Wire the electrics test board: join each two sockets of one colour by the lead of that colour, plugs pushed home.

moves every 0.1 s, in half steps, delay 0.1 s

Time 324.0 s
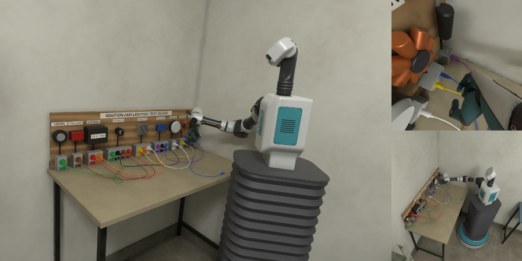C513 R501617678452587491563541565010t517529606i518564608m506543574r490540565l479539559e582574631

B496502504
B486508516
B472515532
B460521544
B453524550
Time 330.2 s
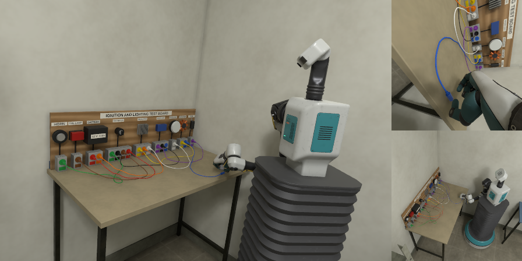C513 R556631593537580547422500562010t517529606i518564608m506543574r490540566l479539559e635608563

R502528495
R502532495
R500526496t500505500i500495500
R499516498
R499508498
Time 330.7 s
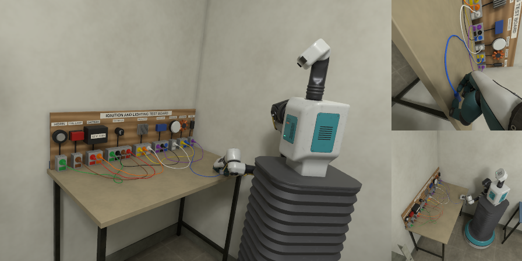C513 R556637593537580547422500562007t517531606i518563608m506543574r490540566l479539559e636608561

R501506497i501495500
hold
R501504497t501502500
Rt501497500i501495500
Rt501498500i500500501
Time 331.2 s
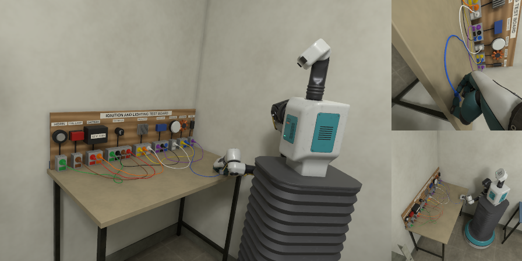C513 R556637593536581547422499562002t517534606i518560607m506543574r490540566l479539559e636608561

Rt500502499i500497499m500501499r500500499
Rt501507497i501494497m501500497r500500497l500501498
R496494495499498498500t501510496i501491496l501500497
R485474495499494498500m500500497r500500497l501500497
R465454493499490498500t501508497i501493497m500500497r500500497l501501497
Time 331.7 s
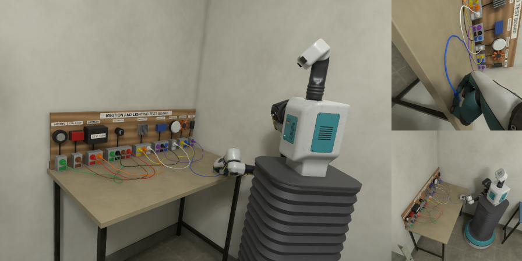C513 R555636593536581547421500561001t517535606i518558607m507543571r490540563l479539556e635608561

R443444489497486499500t501505498i501496498m500500497r500500497l500500498
R427444486497484499500t501503498m500500497r500500497l500500498
R421450484498482496500m500500497r500500497l500500498
R423458483498482496500i500497499m500500497l500501498
R432464483499484498500t500505498i500496499m500500497r499501498
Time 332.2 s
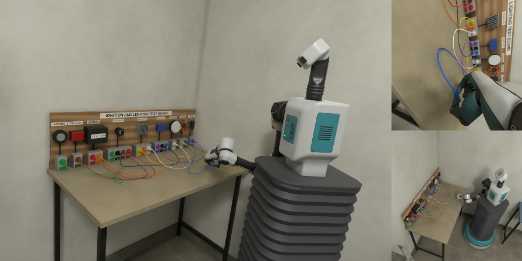C513 R540625590532581550414503550002t518534606i519558607m507543566r491540559l479540553e621611560

R451474488502488499500
R477488492m500501498l500501499
Ri501496498r500501499
hold
R502496499
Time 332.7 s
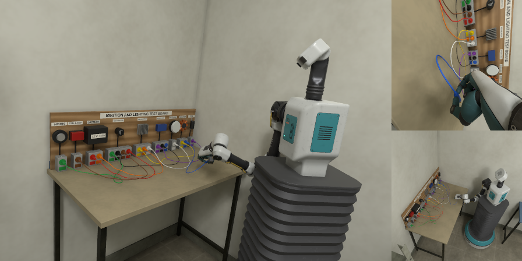C513 R531621589529580552410503544002t518535606i519558608m507544563r490542557l478541552e611613557

Rm500501500r500501499l500501499
B505497494
B515491482
B526484468
B535478457
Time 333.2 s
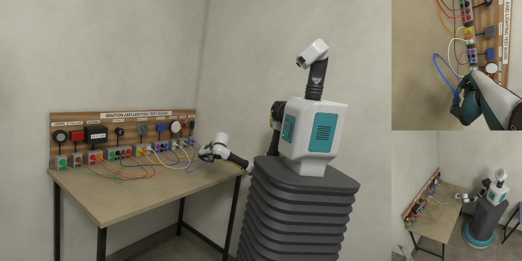C513 R532620593530580551412503548002t518535606i519558608m507545563r490542556l478542551e609612559

B541474449
B544472446
B544472446
B540474451
B533479459
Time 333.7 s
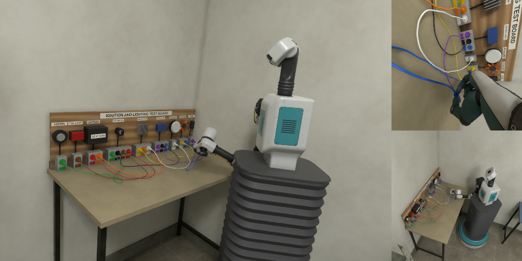C513 R525621624540580544423504564002t518535606i519558608m507545563r490542556l478542551e595612574

B524485470
B513492484
R505494493501500502500
hold
hold
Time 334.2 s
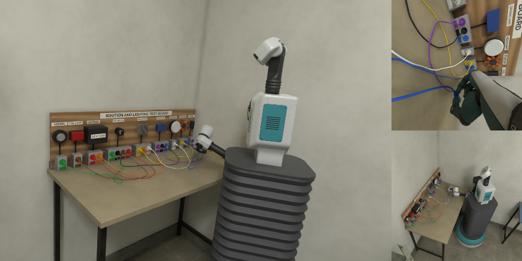C513 R526621632542581542427503569002t518535606i519558608m507545563r490542556l478542551e592613578

hold
hold
hold
hold
hold
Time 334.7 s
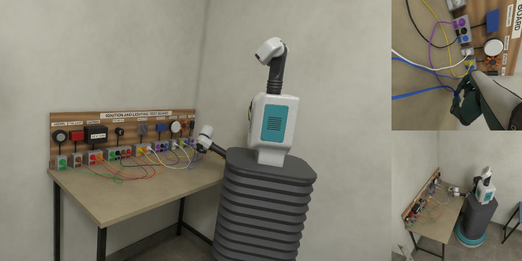C513 R525621632542580542427503568002t518535606i519558608m507545563r490542556l478542551e592612579

R499496498500498500500
R490496501503490503500
R481496505504482505500
R471496509505472506500
R465496511505466509500
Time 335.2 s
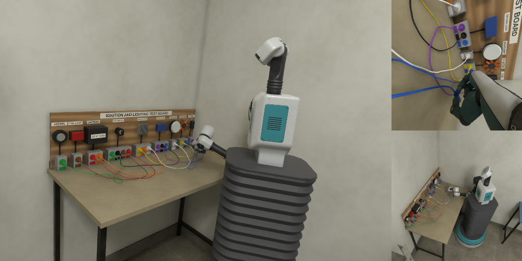C513 R521620633535580548420500560002t518535606i519558608m507545563r490542556l478542551e594612580

R463496512506464510500
R462496514505464512500i501495497r500501500
R462496514505464512500i500496498
R459496513505464512500i500495498
R459498513505464509500t500506497i501494497
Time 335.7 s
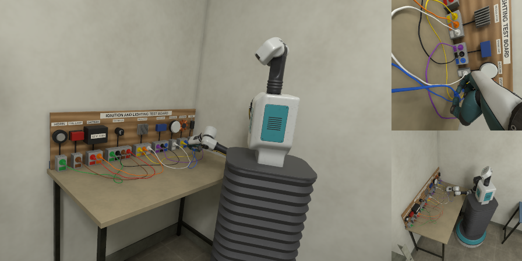C513 R511620638511580559406489531002t518534606i518558608m507545563r490543556l478542551e602609591

R455498514503462510500t500507497i501493497
R452498514503462510500t501508496i502492496
R449500517504462507500t501509496i502491495
R444500518504462505500t501510495
R440500519503462503500
